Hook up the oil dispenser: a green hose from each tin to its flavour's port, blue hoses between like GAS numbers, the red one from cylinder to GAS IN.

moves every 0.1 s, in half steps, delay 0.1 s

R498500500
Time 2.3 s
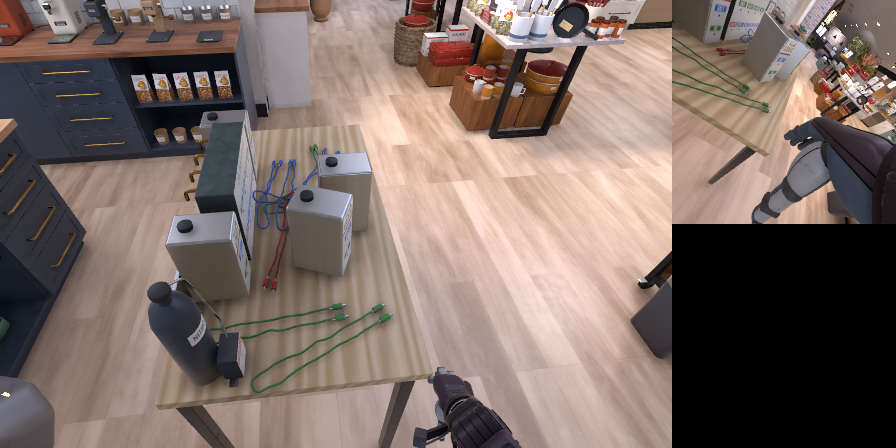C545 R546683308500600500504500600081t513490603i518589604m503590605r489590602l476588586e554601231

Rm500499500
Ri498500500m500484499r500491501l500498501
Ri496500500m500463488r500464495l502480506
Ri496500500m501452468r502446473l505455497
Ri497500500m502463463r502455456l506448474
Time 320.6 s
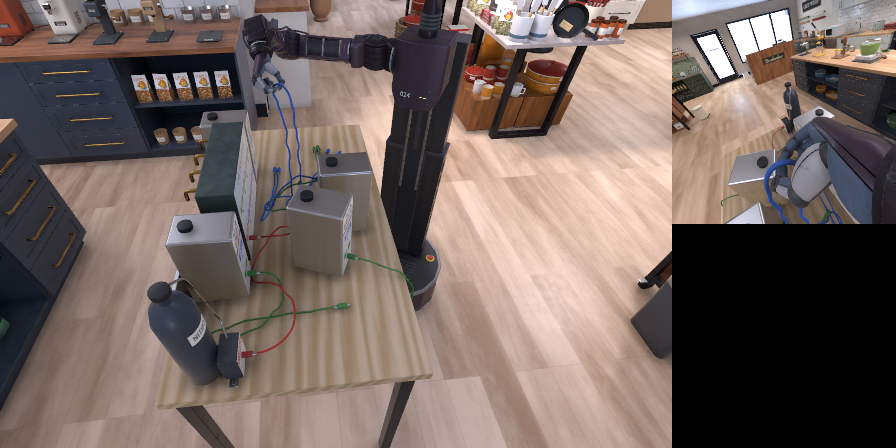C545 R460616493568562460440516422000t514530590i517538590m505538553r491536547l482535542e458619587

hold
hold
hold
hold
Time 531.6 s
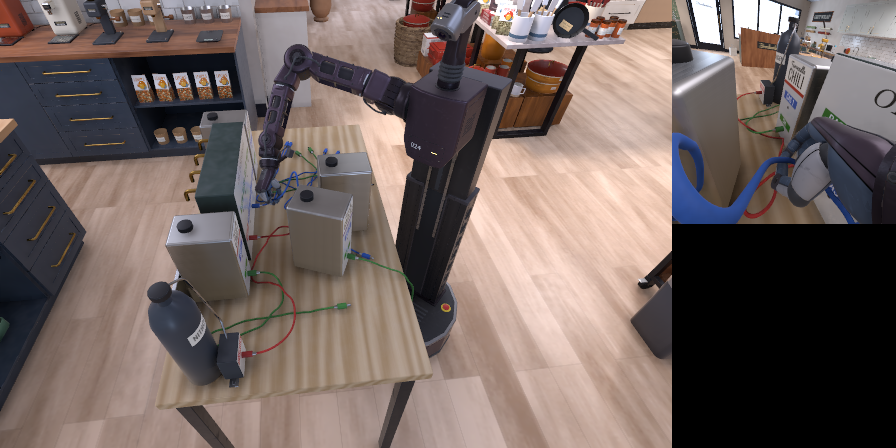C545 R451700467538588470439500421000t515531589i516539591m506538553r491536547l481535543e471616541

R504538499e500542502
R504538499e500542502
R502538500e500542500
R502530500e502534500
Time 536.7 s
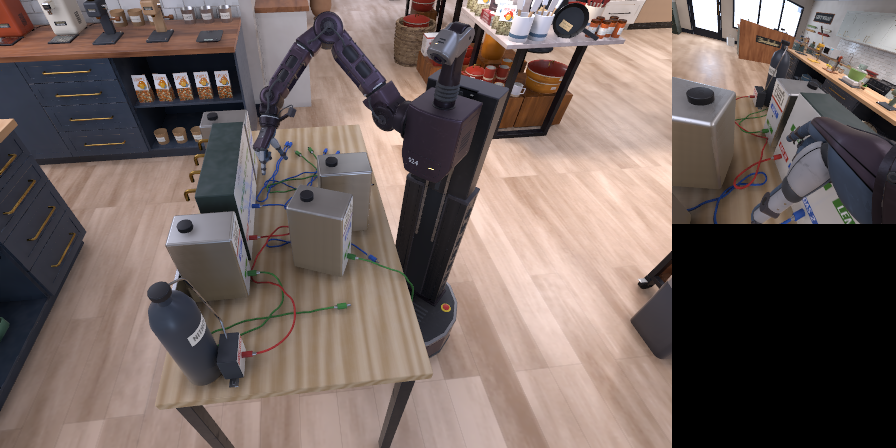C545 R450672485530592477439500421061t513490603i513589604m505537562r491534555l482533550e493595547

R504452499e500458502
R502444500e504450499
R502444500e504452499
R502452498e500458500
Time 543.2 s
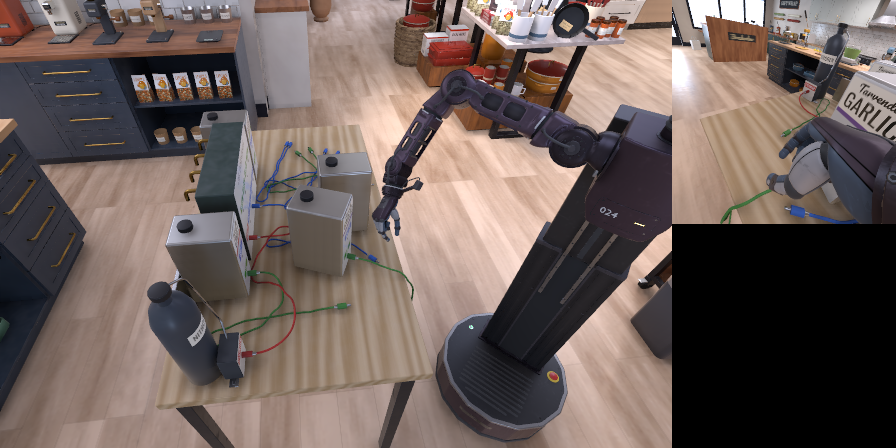C545 R540703436530587461418502443013t513521604i513557605m506537562r492534555l482533550e582611483

R479594549496520503500t500499500i500502500
R479592549494520503500
R480582545497520505500
R483570538497518505500
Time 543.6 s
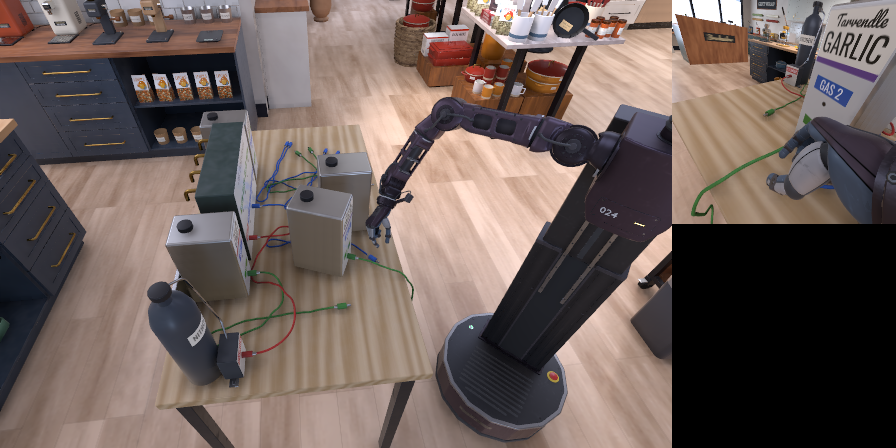C545 R535722446523586454411500454014t513521604i513558605m506537562r492534556l482533550e579627480

R489550527498512502500
R493534518498508502500
R498516509
hold
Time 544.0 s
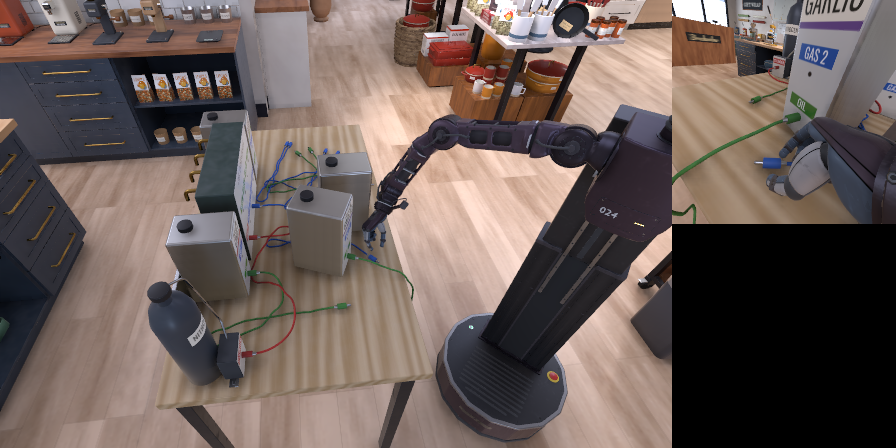C545 R533732451518585451408497461015t513520604i513558605m506537563r492534556l482533550e578639476

hold
hold
R496502491502498500500
R490510481
R486518472502496500500
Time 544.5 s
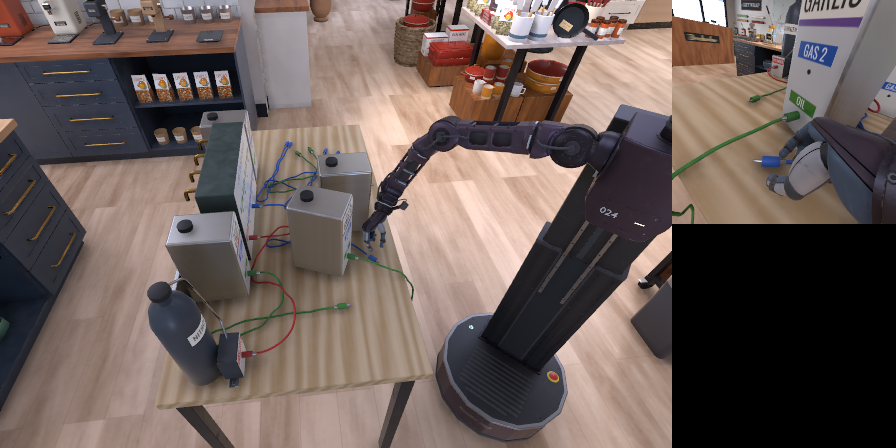C545 R532733451518586452408497461015t513520604i513558605m506537563r492534556l482533550e578640476

R486524470500494500500
R490526480
R496526491500498500500
R501520496
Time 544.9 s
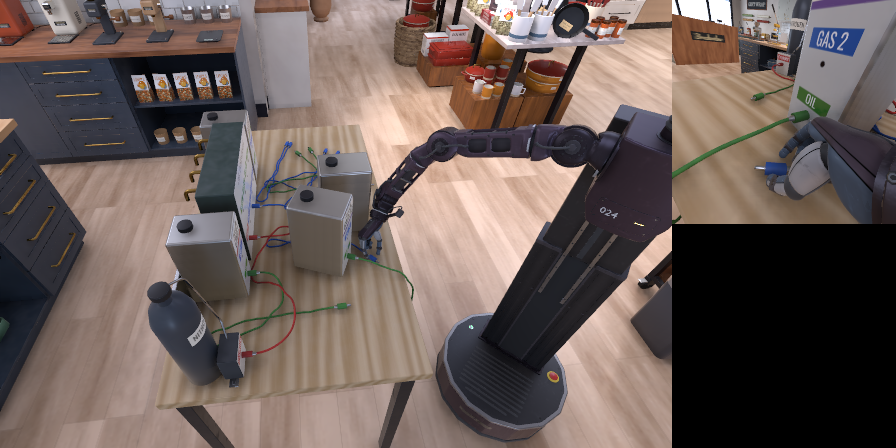C545 R529737446520586452409498458015t513520604i513558605m506537563r492534556l482533550e578647471

R502512498
R502506500
hold
Rt498500501
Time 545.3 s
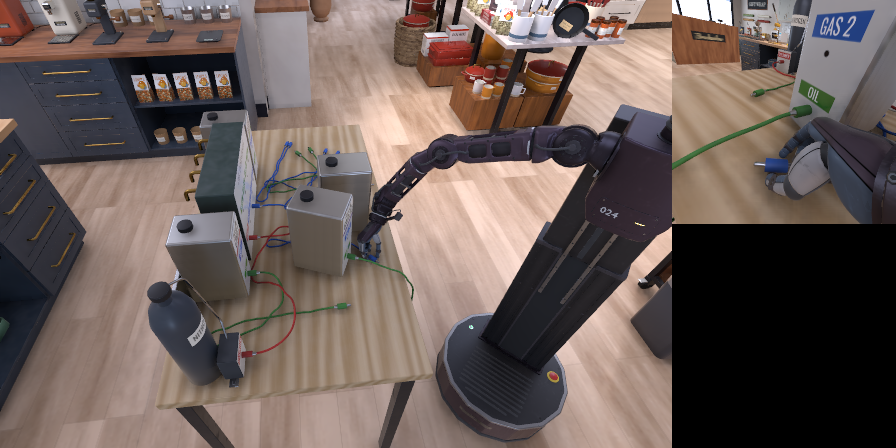C545 R529740446520586452409498458015t514520604i513558605m506537563r492534556l482533550e578651469

Rt497499501
Rt498503500i500496500
Rt498504500
Rt498504500i500496500
Rt498504500i500496500
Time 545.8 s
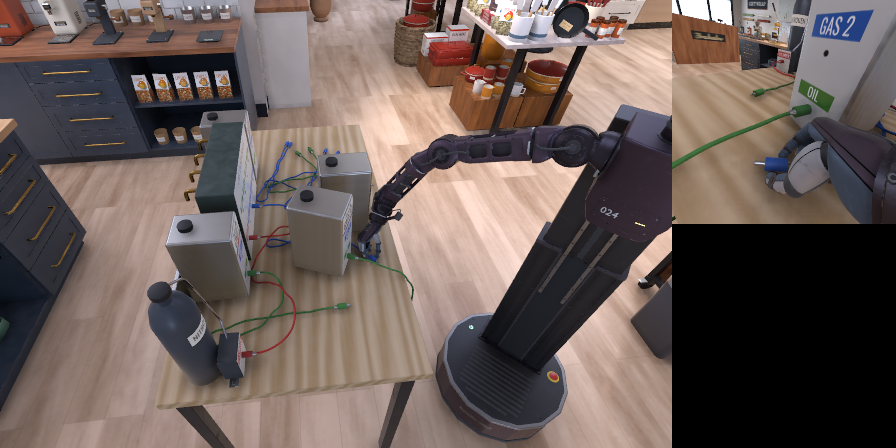C545 R529740446520586453409498458012t515522605i513555605m506537563r492534556l482533550e578651469

Rt498505500i500496500
Rt498505500i500496500
Rt497506499i500495500
Rt498507499i500499500
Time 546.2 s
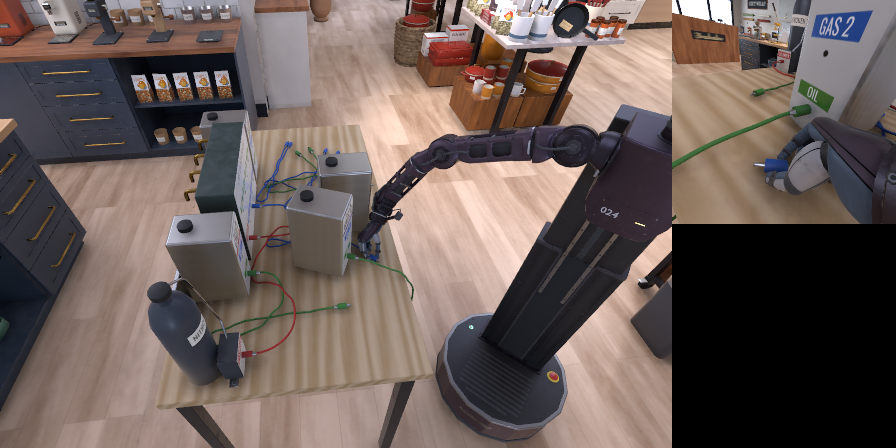C545 R529740446520586453409498458009t515523605i513552606m506537563r492534556l482533550e578651469

Rt499513496i502490496m500500499r500500499l501500499
Rt500524491i504479491m500500497r500500497l501500498
Rt501532485i506472484
Ri506473485m500500497l501500498
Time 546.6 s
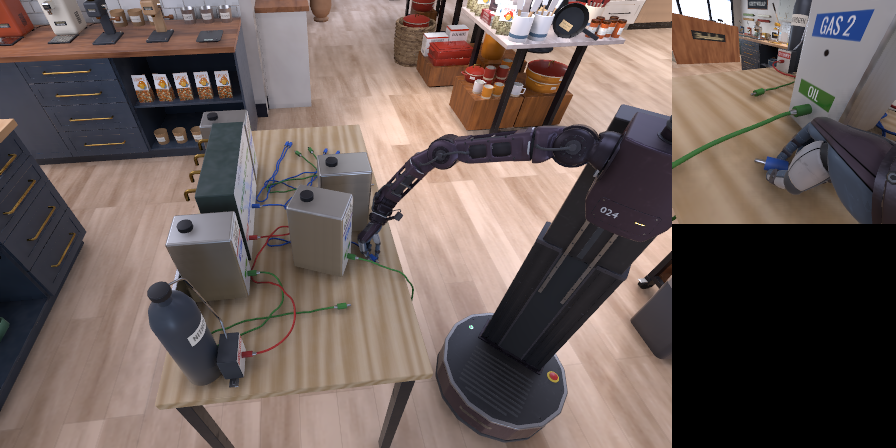C545 R529740446520586453409498458005t516526604i513549605m506537561r492534554l482533549e578651469

R502500498m500500497r500500498l501500498
R504492497r500500498
R502478498t500529487m500500497r500500498l500500498
R502458498t499521492i504479491r500500498l500500498
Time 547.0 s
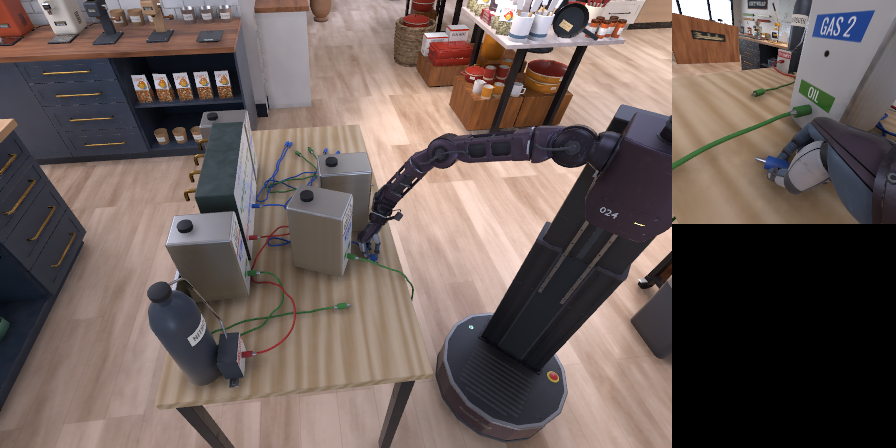C545 R529739446520586453409498458004t516527604i513549605m506537558r492534552l483533547e578650470

R504448497t498513496i502488496m500500497r500500498
R504448497r500500498l500500498
R502460498t499515495i502485494m500500498r500500498l500501498
Rt500513496i502486495m500500498r500501498
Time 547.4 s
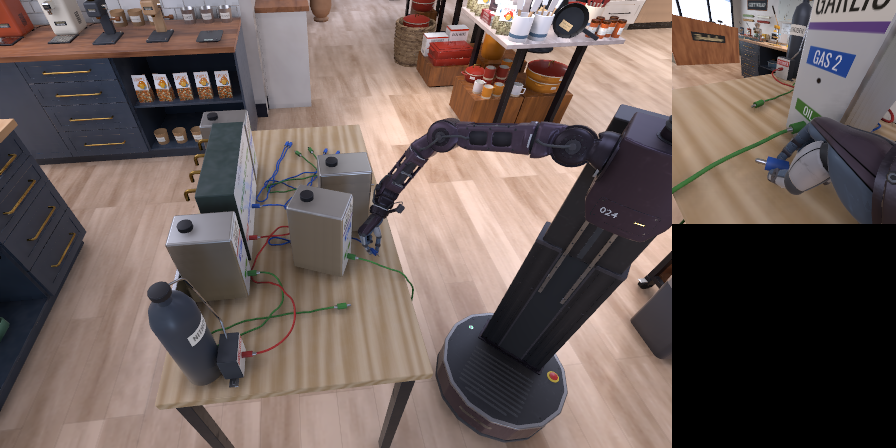C545 R529730446519586453409498458005t514526604i513550605m506537555r492534549l482533545e578640474

R502494498m500501498
Rl500501499
Ri502487495r500501499
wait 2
R507496495500496500500
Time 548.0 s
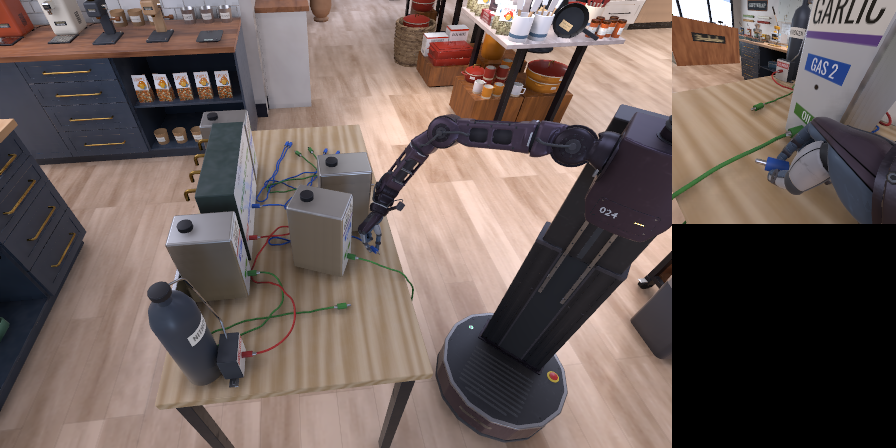C545 R529729446520586453409498458006t514526605i513550605m506538553r492535547l482534543e578638475

R515492491500494500500t501514495r499501499l500501500
R526488485498490500500
R535484479498484500500
R540480476498478498500
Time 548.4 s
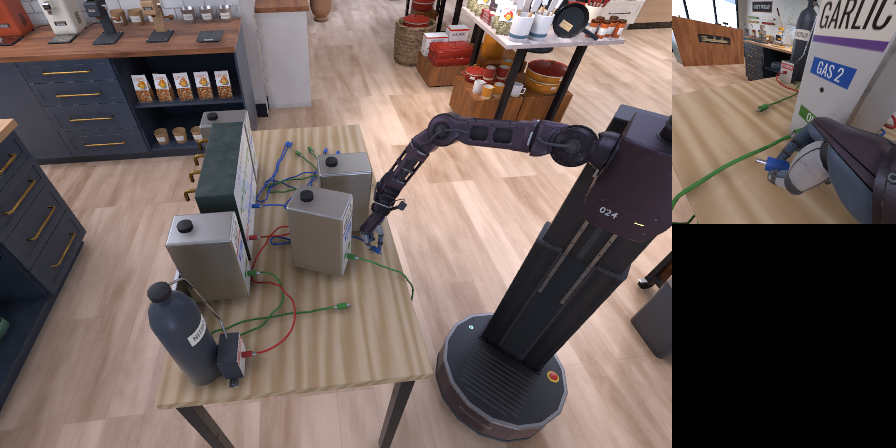C545 R532728444522586453411497454006t514526604i513550605m506538553r491536547l482535543e578636476

R542480474498476498500t502515495i503486494
R544480475498474498500
R545480477498470498500t501515495
R545478479498470498500
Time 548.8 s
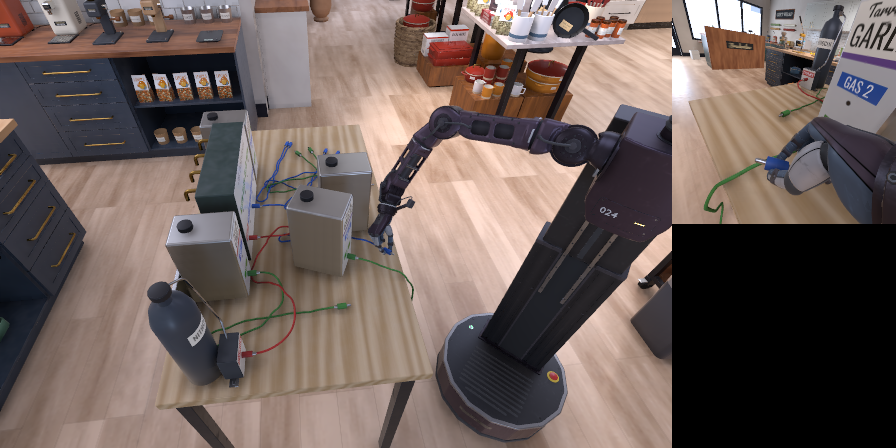C545 R540724439530585456420497441006t515526604i514550605m506538553r491536547l482535543e578632478

R547480479500470498500t500514496i501487496
R549482478500474498500
R549484480500478500500t501515495i501486494
R548488483500482500500i502485494
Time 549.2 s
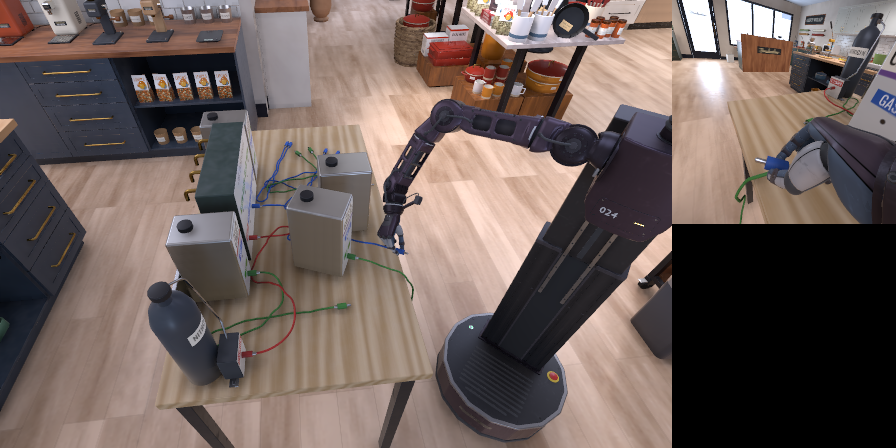C545 R549720436539584462433497426005t515526604i514550605m506538553r491536547l482535543e579628479

R544490483500484500500t501518494i503482492
R536492487500488498500t501516495i503484494
R525494491500492498500t500513496i502487495
R513498493
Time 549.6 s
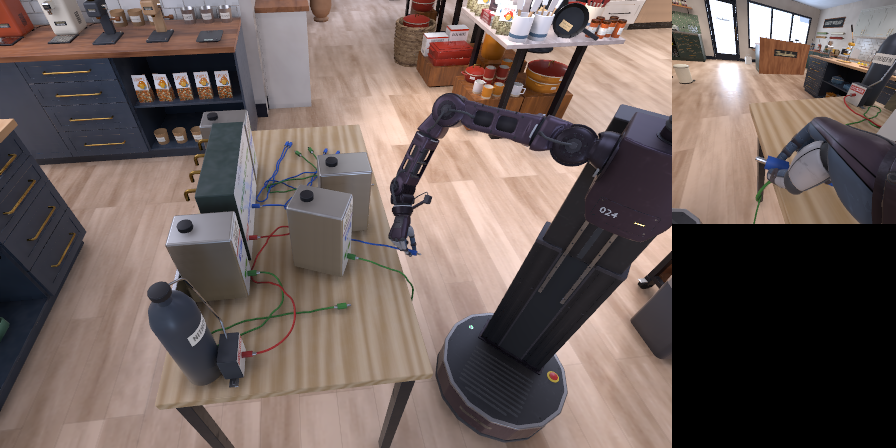C545 R558718433542584467442497419005t515526604i513550605m506538553r491536547l482535543e580625481

R506498497500498500500
R504500497
hold
hold
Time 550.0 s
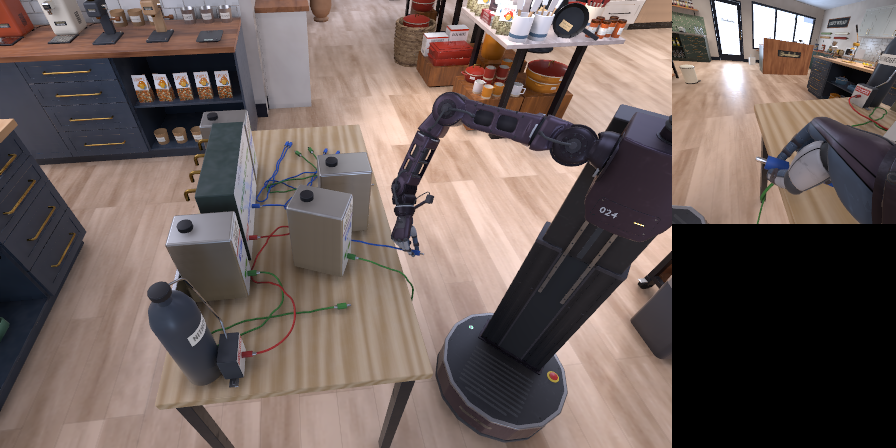C545 R559718432543584468443497418005t515526604i513550605m506538553r491536547l482535543e580624481

hold
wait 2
R507498497
R515498493500498502500
R525498491501498504500
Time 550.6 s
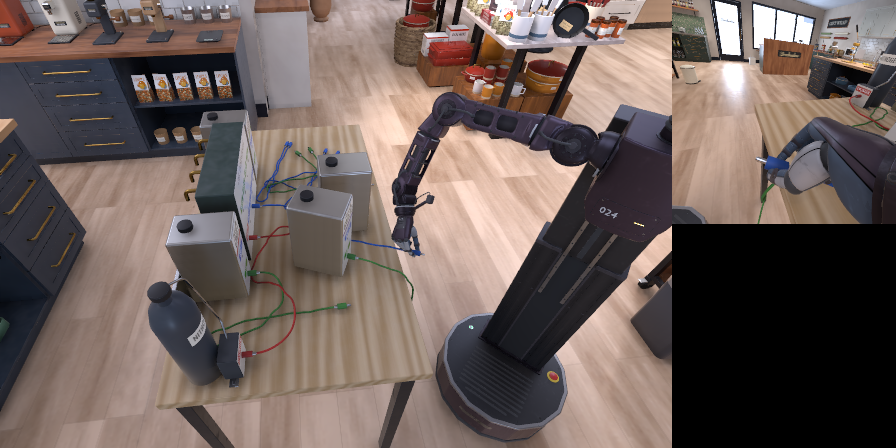C545 R560718432543584468444497417005t515526604i513550605m506538553r491536547l482535543e580624481

R535498489503498504500
R540498486503496506500
R542498486503496506500
R542498484503498506500
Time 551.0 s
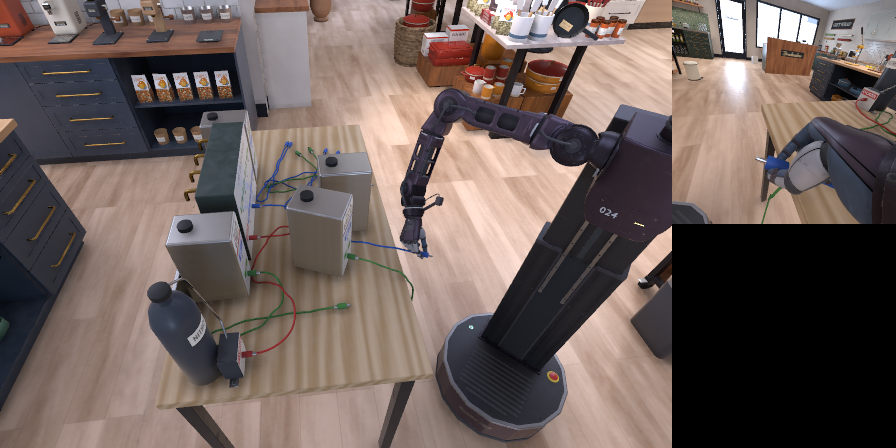C545 R567718430541586470446497416005t515526604i513550605m506538553r491536547l482535543e580622482

R542498486503498504500
R540498486503498504500
R538498487503498504500
R528498488
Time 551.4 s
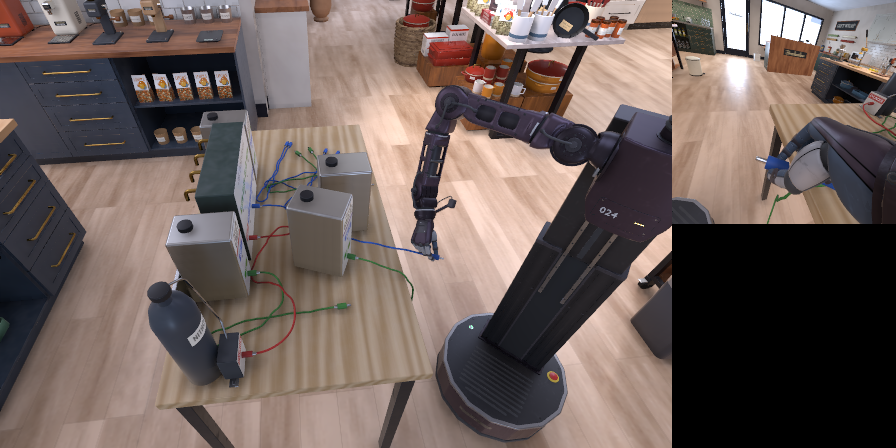C545 R574717428539588472447497415005t515526604i513550605m506538553r491536547l482535543e581620483

R521500492500498502500
hold
R506500497
hold
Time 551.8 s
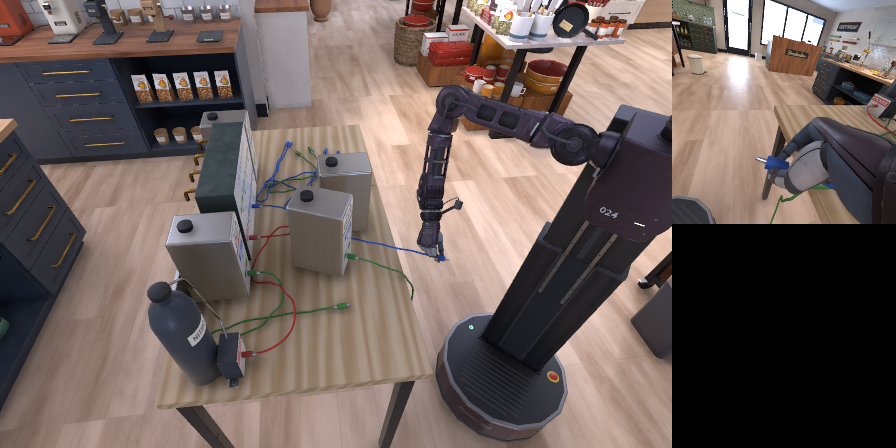C545 R578717427538588473448497415005t515526604i513550605m506538553r491536547l482535543e582620483

hold
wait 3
R502494498e505500507
R504486497500500498500
R504474497
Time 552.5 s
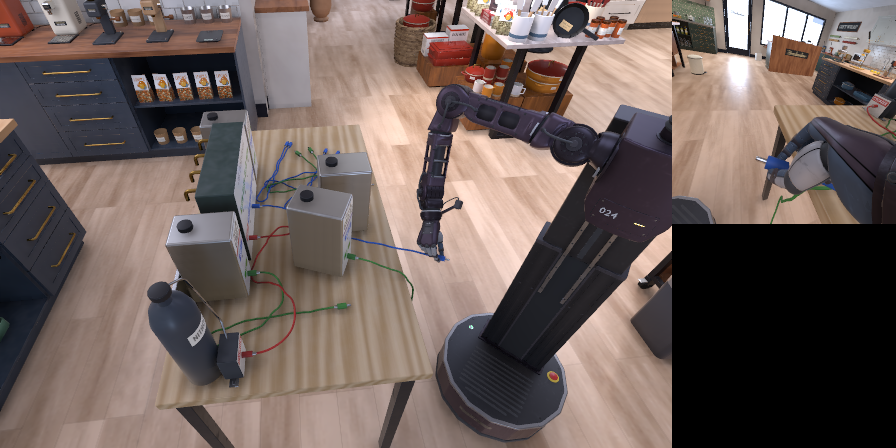C545 R578717427539588473448497415005t515526604i513550605m506538553r491536547l482535543e582620484

R506464497499500496500
R505458495497500496500
R505456495497500494500
R505456495497500494500
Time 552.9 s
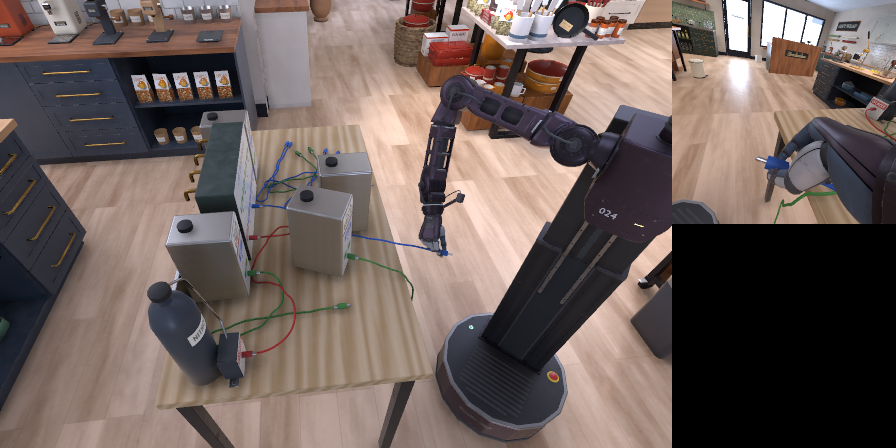C545 R578709426541587472447497415005t515526604i513550605m506538553r491536547l482535543e584615486

R505456495497498494500
R507456495497498494500
R507456495
R509458494497500496500
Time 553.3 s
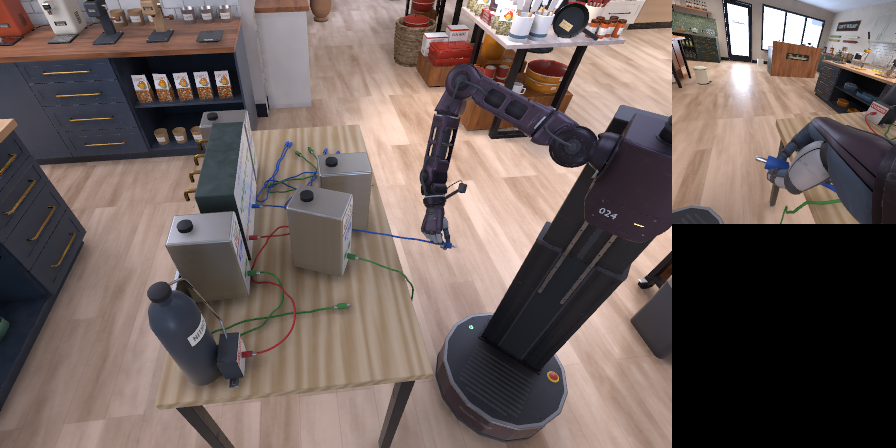C545 R579700426544585470448498415005t515526604i513550605m506538553r491536547l482535543e586608486

R507460495497500496500
R507470495497500496500
R505480495
R504490497500500498500
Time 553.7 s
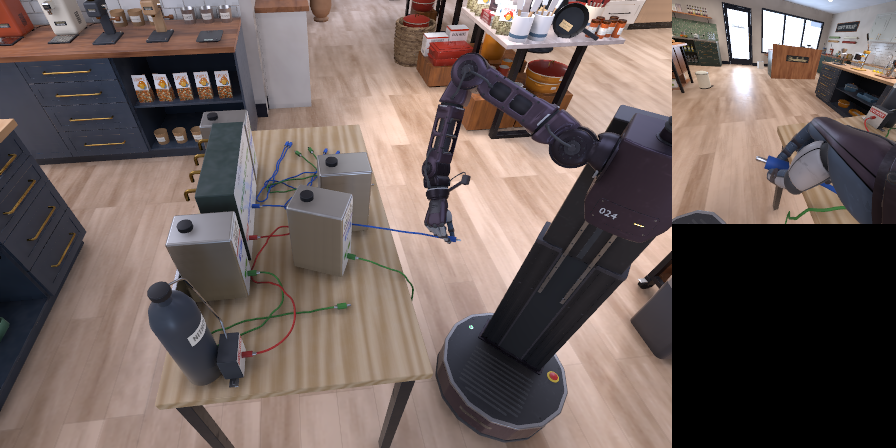C545 R580693425546583469448497415005t515526604i513550605m506538553r491536547l482535543e588601486

hold
hold
hold
hold
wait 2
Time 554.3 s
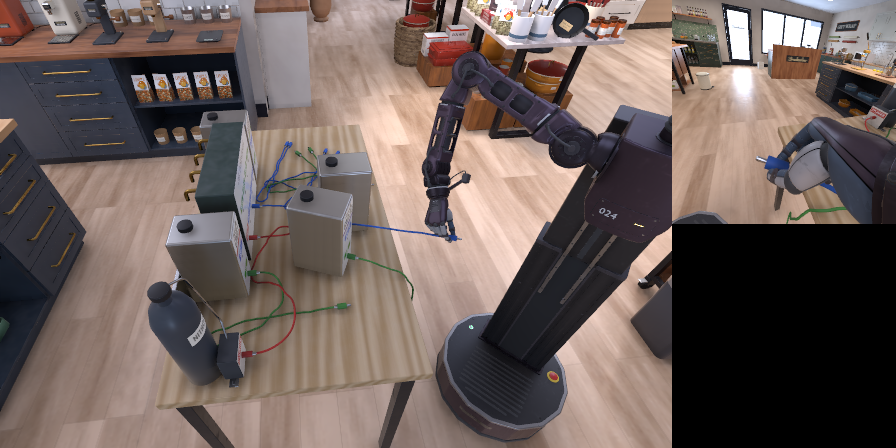C545 R580693425546583469448497415005t515526604i513550605m506538553r491536547l482535543e589600486

hold
hold
hold
hold
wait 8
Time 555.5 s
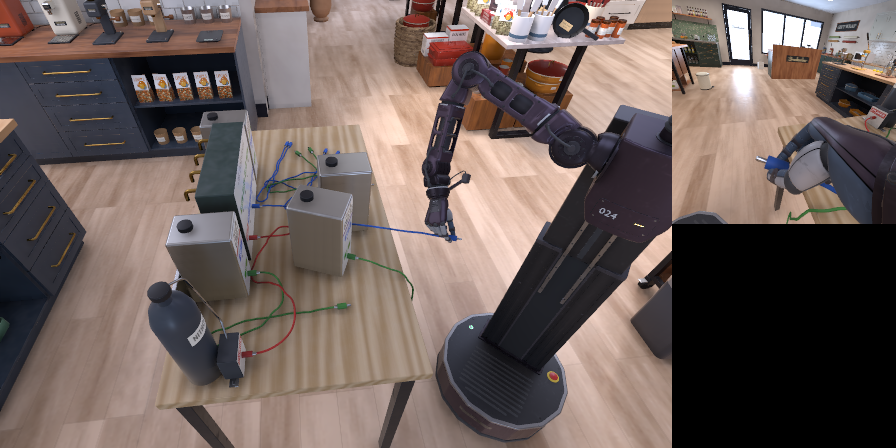C545 R580693425546583469448497415005t515526604i513550605m506538553r491536547l482535543e589600486

hold
hold
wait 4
B505496500
B514487500
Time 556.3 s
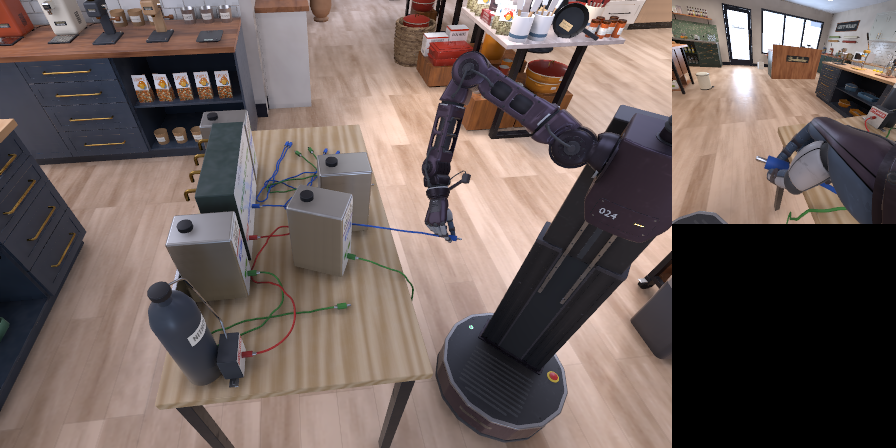C545 R580693425546583469448497415005t515526604i513550605m506538553r491536547l482535543e589600486

B523478500
B524476500
B518482500
hold
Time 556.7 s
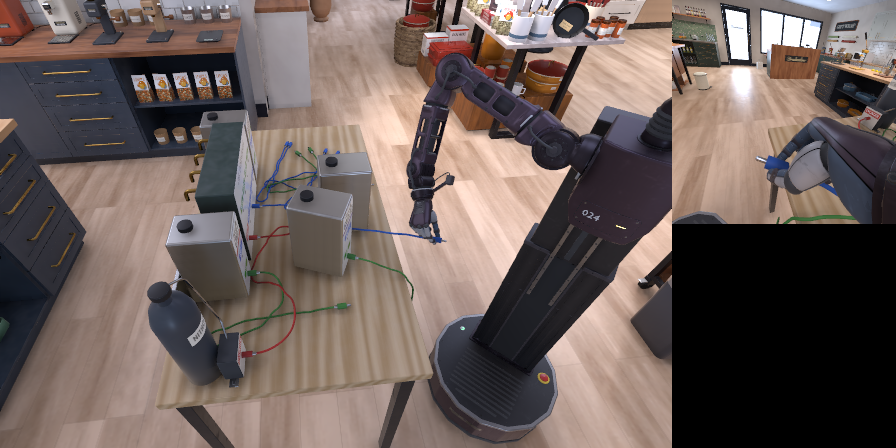C545 R567693423547583469448498415005t515526604i513550605m506538553r491536547l482535543e577601484

hold
hold
hold
hold
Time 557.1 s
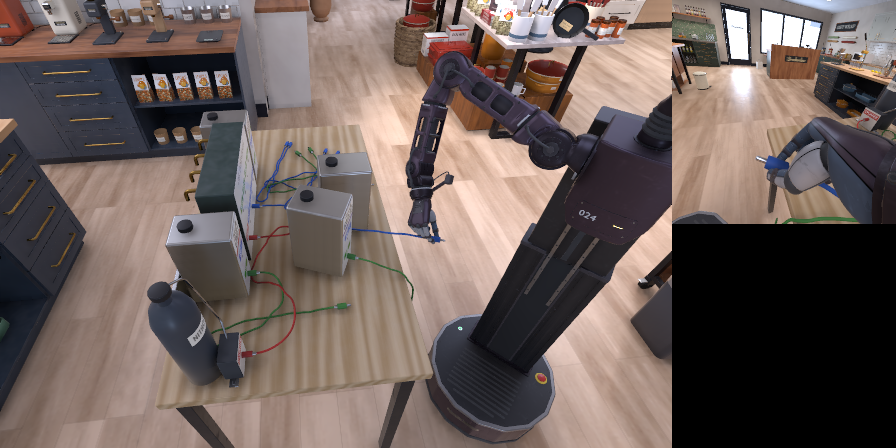C545 R568692423546583469448497415005t515526604i513550605m506538553r491536547l482535543e575600484

hold
hold
hold
hold
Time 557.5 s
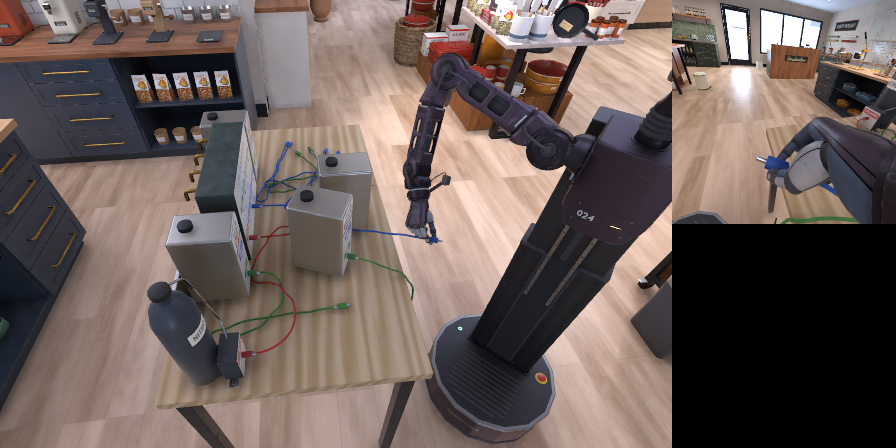C545 R567693423547583469448498415005t515526604i513550605m506538553r491536547l482535543e575601484

hold
hold
hold
hold
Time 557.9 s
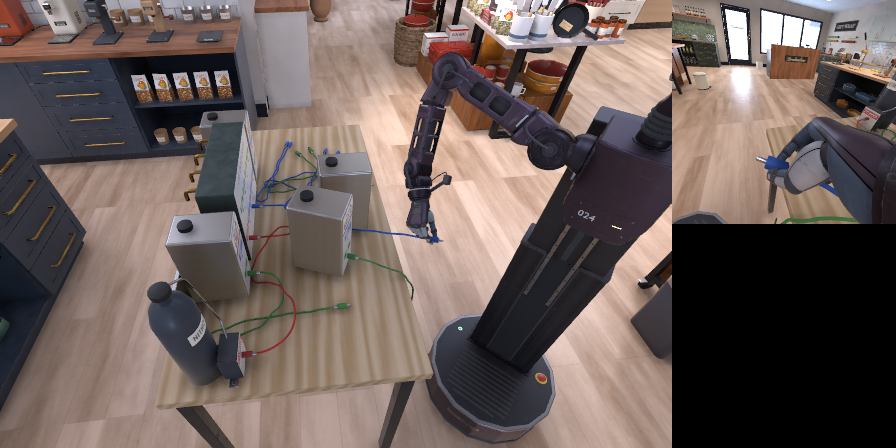C545 R567693423546583469448497415005t515526604i513550605m506538553r491536547l482535543e575600484

R501500496502504498500
R501500494505510495500
R498502488506516491500
R495502487510522488500
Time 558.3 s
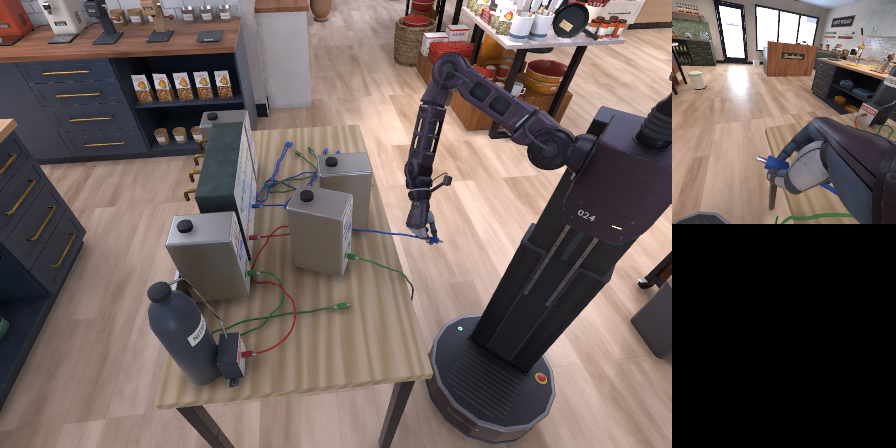C545 R567693423547583469444500417005t515526604i513550605m506538553r491536547l482535543e575600484

R493504483511530484500
R490504480514536479500
R488506478515544473500
R485508476516550468500t501514496i503485494
